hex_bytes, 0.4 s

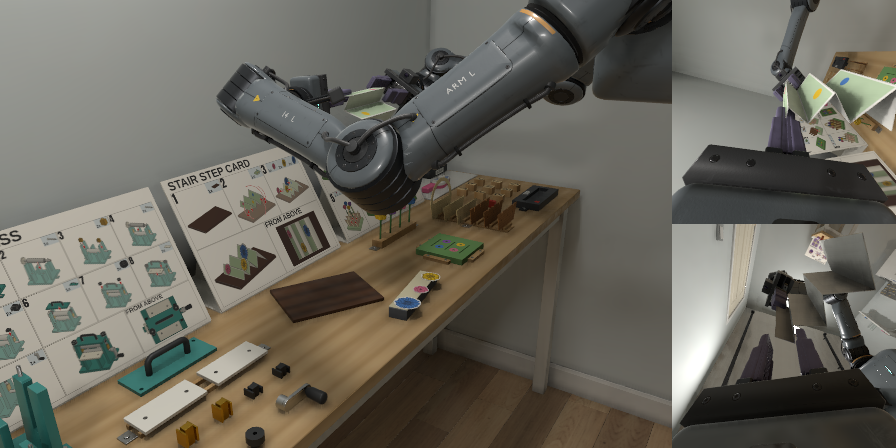R 90 165 1234, -51 -15 -85, 69 52 -51, 34. L 8 161 1132, 60 0 80, 7 100 -5, 0. Base. Camera 1396, -1 35 94, 100 3 0

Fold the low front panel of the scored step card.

7FA8037B4800800800A26800800800800800800FFF800800800
